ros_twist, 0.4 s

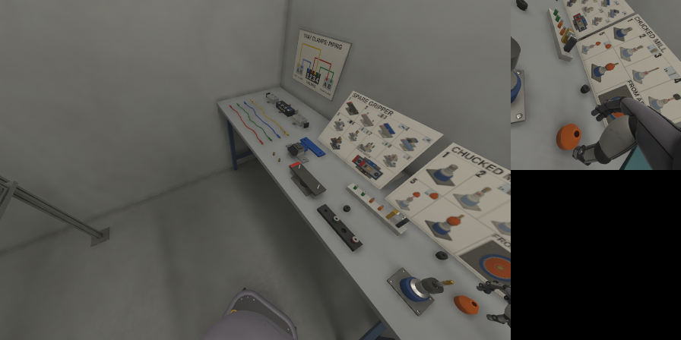R 476 -474 75, 0 0 -100, 100 3 0, 55, tips 12 6 104, 20 73 106, 5 73 105, -9 34 55. Base. Camera 116 38 656, 56 35 -75, 53 -85 0

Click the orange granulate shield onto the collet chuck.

twist: {linear: {x: -0.001, y: -0.001, z: -0.004}, angular: {x: -0.01, y: 0.01, z: -0.01}}
gripper: {position: 0.055}
thumb: {thumb_x: 0.000, thumb_y: 0.000, thumb_z: 0.000}
index: {index_x: 0.000, index_y: 0.000, index_z: 0.000}
middle: {middle_x: 0.000, middle_y: 0.000, middle_z: 0.000}
ring: {ring_x: 0.000, ring_y: 0.000, ring_z: 0.000}
cmd_vel: {linear: {x: 0.000, y: 0.000}, angular: {z: 0.000}}
